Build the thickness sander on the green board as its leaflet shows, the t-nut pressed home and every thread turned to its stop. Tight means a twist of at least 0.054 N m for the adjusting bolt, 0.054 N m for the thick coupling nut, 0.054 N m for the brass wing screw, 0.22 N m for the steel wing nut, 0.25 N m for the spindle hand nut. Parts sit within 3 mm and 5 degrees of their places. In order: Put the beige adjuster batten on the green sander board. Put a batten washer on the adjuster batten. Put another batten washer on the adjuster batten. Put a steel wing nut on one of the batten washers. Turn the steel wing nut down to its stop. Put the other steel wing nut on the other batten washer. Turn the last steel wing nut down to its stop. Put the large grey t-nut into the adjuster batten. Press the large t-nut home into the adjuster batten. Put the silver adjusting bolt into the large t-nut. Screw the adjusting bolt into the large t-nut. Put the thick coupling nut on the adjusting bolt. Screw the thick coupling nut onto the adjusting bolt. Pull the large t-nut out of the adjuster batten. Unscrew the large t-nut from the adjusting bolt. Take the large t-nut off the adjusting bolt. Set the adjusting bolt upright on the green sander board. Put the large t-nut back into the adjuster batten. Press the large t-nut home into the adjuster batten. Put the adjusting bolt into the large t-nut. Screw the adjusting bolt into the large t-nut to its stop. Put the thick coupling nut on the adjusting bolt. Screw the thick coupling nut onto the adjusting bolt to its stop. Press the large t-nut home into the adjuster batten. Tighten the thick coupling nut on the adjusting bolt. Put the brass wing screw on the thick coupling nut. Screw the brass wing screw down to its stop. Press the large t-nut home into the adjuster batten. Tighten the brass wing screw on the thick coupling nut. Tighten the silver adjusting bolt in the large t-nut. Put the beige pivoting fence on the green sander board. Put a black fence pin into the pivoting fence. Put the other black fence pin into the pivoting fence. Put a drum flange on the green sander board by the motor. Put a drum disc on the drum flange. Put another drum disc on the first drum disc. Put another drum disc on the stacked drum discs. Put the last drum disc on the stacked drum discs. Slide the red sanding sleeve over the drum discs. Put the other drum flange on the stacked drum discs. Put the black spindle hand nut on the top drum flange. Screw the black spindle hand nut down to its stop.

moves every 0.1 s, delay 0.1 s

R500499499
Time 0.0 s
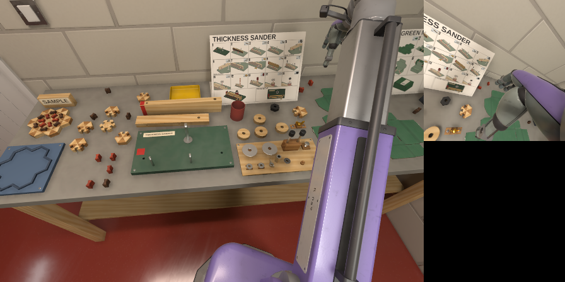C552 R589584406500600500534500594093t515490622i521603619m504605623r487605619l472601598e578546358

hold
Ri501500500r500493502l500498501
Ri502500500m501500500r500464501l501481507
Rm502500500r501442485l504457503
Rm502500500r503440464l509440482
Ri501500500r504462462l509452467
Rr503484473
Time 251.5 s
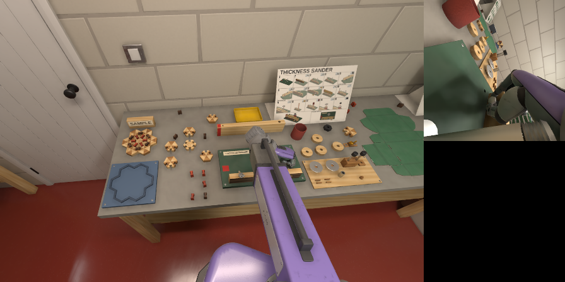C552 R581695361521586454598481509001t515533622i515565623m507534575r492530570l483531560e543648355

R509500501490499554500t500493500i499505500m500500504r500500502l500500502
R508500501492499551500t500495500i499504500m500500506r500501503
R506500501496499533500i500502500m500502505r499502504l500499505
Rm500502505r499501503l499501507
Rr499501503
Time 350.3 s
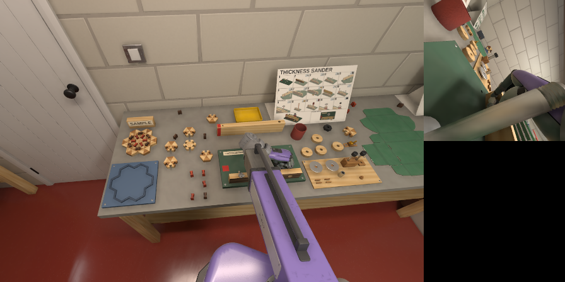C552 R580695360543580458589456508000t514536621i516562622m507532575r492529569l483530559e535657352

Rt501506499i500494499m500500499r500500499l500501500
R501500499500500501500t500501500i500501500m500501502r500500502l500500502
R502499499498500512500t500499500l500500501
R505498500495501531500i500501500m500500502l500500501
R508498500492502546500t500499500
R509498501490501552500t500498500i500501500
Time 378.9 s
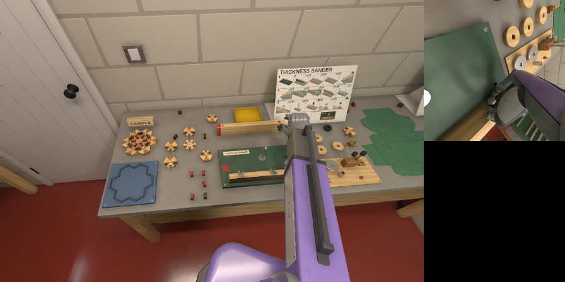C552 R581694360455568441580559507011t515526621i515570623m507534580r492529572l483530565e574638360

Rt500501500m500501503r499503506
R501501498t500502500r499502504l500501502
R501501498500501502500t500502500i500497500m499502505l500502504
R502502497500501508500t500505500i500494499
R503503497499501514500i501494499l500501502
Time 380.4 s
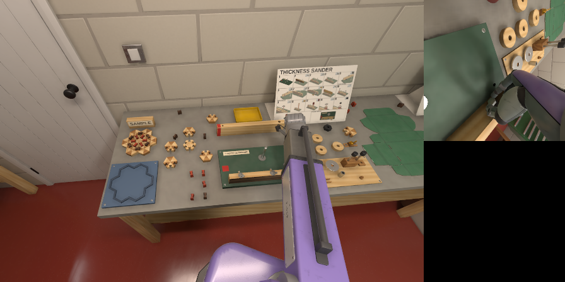C552 R581695359470577443591540507001t515534621i516563622m506536585r491531577l482532568e571638359

R491500497513500439500t501511496m500498496r500499496l502499496
R492502498512499443500i500492498m500498496r500499496l501499496
R495502498508499462500m500499496r500499496l501499496
Ri501491498m500499496r500499496l501499496
R501499499501500496500t501508498m500499496r500499496
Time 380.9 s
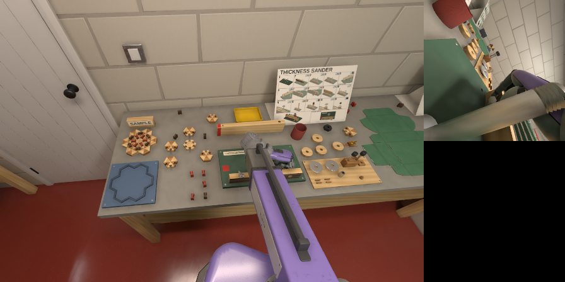C552 R580695359541581458590458507000t515537620i516564622m507533579r492530571l484530562e536655351

Rm500499496r500499496l500500498
Rt501509497m500499496r500499496l500501498
Rt501505498i501496499m500500499r500500499l500501500
R500500499501500500500t500500499i500501500m500500502r500501502l500500501
R502499498503501508500
R505498498505502523500t500499500i500501500r500500501
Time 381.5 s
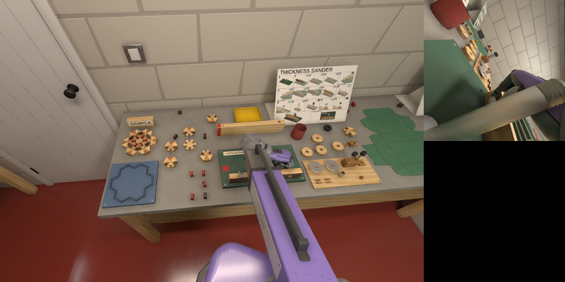C552 R580695359542580458590456507000t515535621i516564622m507532575r492529568l483530559e535657351

R507497498504502535500
R507497499501501540500t500499500i500501500
R507498500498501541500t500495500i500505500m500501501r500500501l501500501
R508499500497500541500t500488501i499510501m500502505r500501503l500500502
R507499500497500533500t500488501i499512501m500502506r499502505l499501508
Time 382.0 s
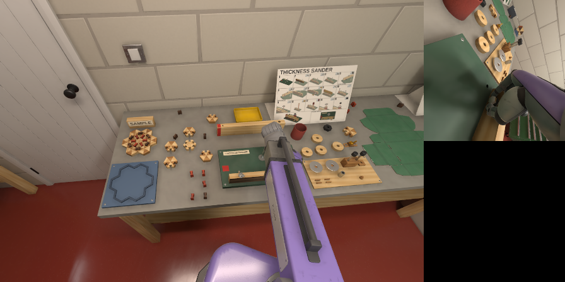C552 R581695359492591460599510503002t515532621i516566622m507532577r492529570l483530560e555640350

R504498500499500518500t500493500m499502507r499502505
R501498499500500506500t500498500i499506500l499502506
Ri499502499m500501503r500500502l500502504
Ri499499500m500501502r500500502l500501502
R501500499m500501502l500501502
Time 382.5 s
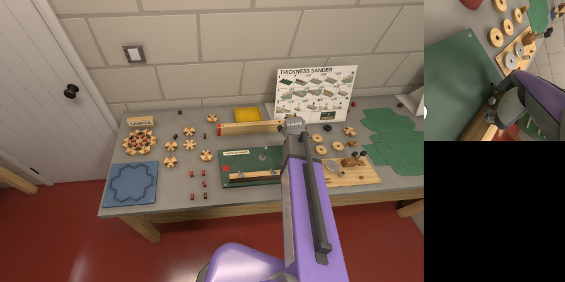C552 R581694359466584458592539503019t515522622i515578623m506535585r491531576l482532568e568636351

Ri500498500l500501502
R502500499499500504500t500503500
R503499499498500511500t500506500i500495499
R503499500498500513500t500509500i500492500
Rt500509500i500490499
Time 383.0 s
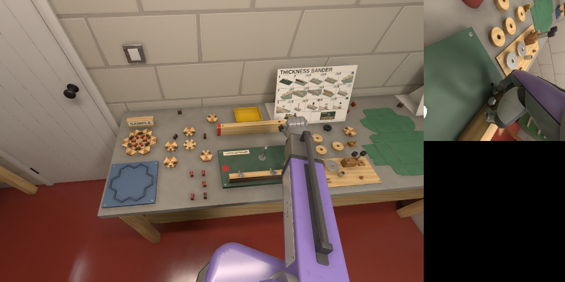C552 R582694359461581457589545503016t515525622i515576623m506536587r491531578l482533570e571636352

Rt500503500i500490499
Rt500503500i500496500
Rt500502500
R500501499500500500500
Ri500497500
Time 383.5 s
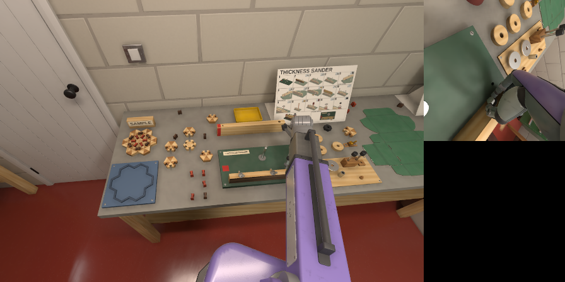C552 R582694359456578456586550502003t515532622i515565623m506536587r492531577l482533570e574635353

Rt500501500i500498500
Rt501506498i501493499m500499498r500500498l501499499
R500501499501500500500t501511496i501489498m500498496r500499496l501499496
R499501499501500490500t501513495i502487497m500498496r500499496l502499496
R496500499503500473500t501514496i502487497m500498496r500499496l502500496
R493499499504500459500t502513496i502490498m500498496r500499496l502500496
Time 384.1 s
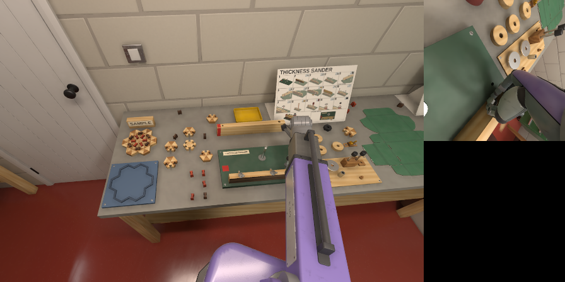C552 R582694359459580457589546502000t515534621i516561622m506534583r492530575l482531567e572635353

R491499499505500453500t502511497i501493498m501499496r500499496l501499496
R491501499505500452500t502508498i501496499m501499496r500499496l501499496
R492503499504499451500t501506498i500497499m500499496r500499496l500500497
R494503499504499460500t501505499i500498500m500500497r500500497l500500499
R497502500502499479500t501504499i500498500m500501499r500501499l500500502
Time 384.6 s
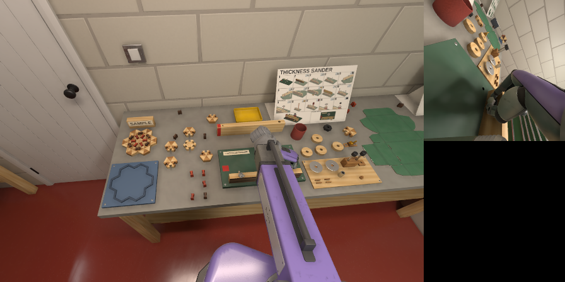C552 R581694359527588462596472503000t515534622i516562622m507532577r492528569l484531560e541649350

Ri500498500m500502503r500501502l500501505
R501501500500500499500t502507498i501493499
R500500499m499500500r500500498l500500501
Rt502508498m500499497l501500498
Rt502505498i501495499r500500498l501500499
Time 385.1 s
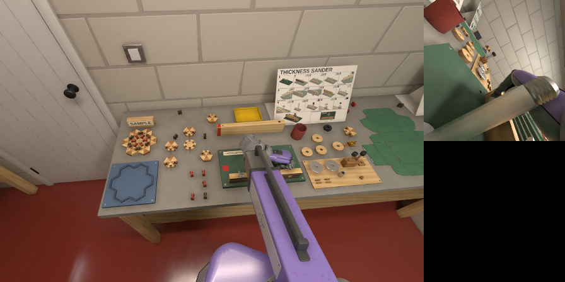C552 R580694359544582464589454503000t514535622i516563622m507534579r492529571l483531563e535656349

Rt500501500i500498500m500500501r500500501l500500501
R502500500500500503500t500499500i500501500m500501503r500500502
R504499500499500516500
R506498499497500531500t500499500i500501500
R508497499497500540500t500499500
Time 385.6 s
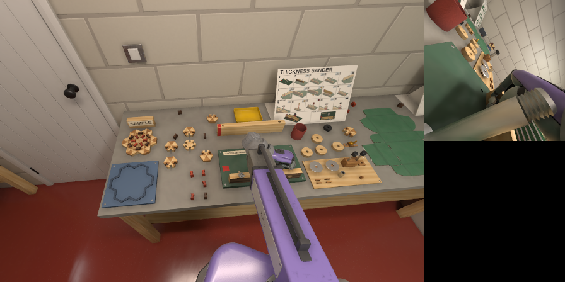C552 R581695359532587463594467503000t514534622i516564623m507534579r492529571l483531563e537653349

R508497500497500542500t500496500i499503500
R508498500497501542500t500492500i499506501m500501502r500501502l500501502
R507499500497501539500i499505500m500501505r499501503l500501505
R505499500498500525500m500501503l500501506
Rt500499500i500502500m500501503r499501503
